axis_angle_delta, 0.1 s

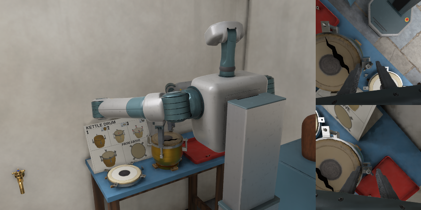R 655 -90 206, 0 0 -100, 58 -82 0, 46. L 483 84 205, 0 0 -100, -79 62 0, 46. Base. Camera -806 794 950, 83 -45 -33, -48 -88 -3

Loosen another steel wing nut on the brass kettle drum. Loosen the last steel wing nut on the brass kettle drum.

right position: -0.1 -0.1 0.0; rotation: 0.00 0.00 -1.00 32.0
left position: 0.0 0.0 0.0; rotation: 0.01 0.01 -1.00 33.5
base: 0.0 0.0 0.0
